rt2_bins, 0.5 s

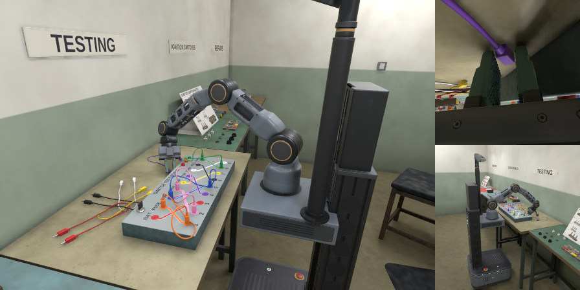R 540 -12 22, -25 45 -86, -88 -48 0, 19. Base. Camera 35 958 532, 27 -90 -34, -96 -29 2

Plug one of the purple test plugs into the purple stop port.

0 129 126 130 152 142 128 201 128 128 128
